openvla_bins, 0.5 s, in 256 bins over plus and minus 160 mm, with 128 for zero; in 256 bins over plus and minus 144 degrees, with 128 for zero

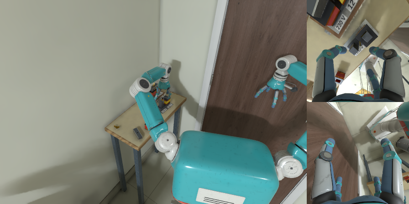R 645 -24 1108, 0 78 63, -97 -14 17, 126, tips 0 -73 123, 72 0 123, 0 72 123, -72 0 123. L 71 -47 1421, 0 78 63, 67 -46 58, 122, tips 0 43 123, 43 0 123, 0 -92 111, -43 0 123. Base. Camera 986, 0 -78 -63

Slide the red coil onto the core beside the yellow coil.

128 128 128 128 128 128 255 128 128 128 128 128 128 128 128 128 128 128 128 94 186 79 128 151 146 185 128 132 129 128 128 128 128 137 128 128 128 128 128 128 128
